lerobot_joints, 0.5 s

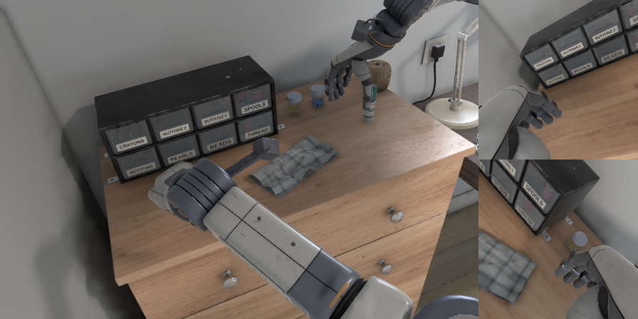R joints 115 75 -102 132 72 -92 93, 382 -258 129, -4 14 -99, 80 -59 -12, 70, tips 14 4 125, 21 89 125, 4 89 126, -13 89 122, -28 91 108. L joints 82 33 -72 65 96 -53 -12, 608 81 119, 6 -25 -97, -75 62 -21, 70, tips 15 -4 124, 21 -89 125, 4 -89 125, -13 -89 122, -28 -91 108. Torso joints 621. Camera 386 472 558, 26 -74 -62, -96 -24 -12
{"right_j1.pos": 115.0, "right_j2.pos": 75.5, "right_j3.pos": -101.5, "right_j4.pos": 132.5, "right_j5.pos": 72.5, "right_j6.pos": -92.2, "right_j7.pos": 93.2, "right_grip.pos": 73, "right_thumb_x.pos": 14.5, "right_thumb_y.pos": 4.3, "right_thumb_z.pos": 124.6, "right_index_x.pos": 21.0, "right_index_y.pos": 89.2, "right_index_z.pos": 125.3, "right_middle_x.pos": 4.0, "right_middle_y.pos": 89.2, "right_middle_z.pos": 125.6, "right_ring_x.pos": -12.6, "right_ring_y.pos": 89.3, "right_ring_z.pos": 121.8, "right_little_x.pos": -27.8, "right_little_y.pos": 91.4, "right_little_z.pos": 108.2, "left_j1.pos": 81.7, "left_j2.pos": 33.3, "left_j3.pos": -71.5, "left_j4.pos": 65.4, "left_j5.pos": 96.0, "left_j6.pos": -52.8, "left_j7.pos": -12.5, "left_grip.pos": 73, "left_thumb_x.pos": 15.0, "left_thumb_y.pos": -4.0, "left_thumb_z.pos": 124.3, "left_index_x.pos": 21.0, "left_index_y.pos": -89.1, "left_index_z.pos": 125.4, "left_middle_x.pos": 3.9, "left_middle_y.pos": -88.9, "left_middle_z.pos": 125.1, "left_ring_x.pos": -12.8, "left_ring_y.pos": -89.3, "left_ring_z.pos": 121.6, "left_little_x.pos": -27.9, "left_little_y.pos": -91.4, "left_little_z.pos": 108.5, "t1.pos": 621.3}

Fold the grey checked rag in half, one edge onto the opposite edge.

{"done": true}
